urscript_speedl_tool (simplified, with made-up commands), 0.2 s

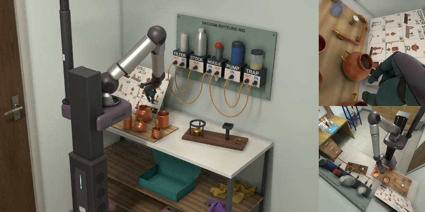R -39 1173 2761, 15 98 10, -55 -1 84, 7, tips 15 31 125, 15 63 126, 7 43 74, -10 40 66, -21 39 59. Base. Camera 1354, 0 40 92, 100 -1 0

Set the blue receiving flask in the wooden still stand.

speedl(in_tool([0.127, 0.201, -0.020, -0.07, -0.14, -0.43]), a=5)
rq_move(235)
set_thumb([0.000, 0.000, 0.000])
set_index([0.000, 0.000, 0.000])
set_middle([0.000, 0.000, 0.000])
set_ring([0.000, 0.000, 0.000])
set_little([0.000, 0.000, 0.000])
set_base([0.000, 0.000, 0.00])
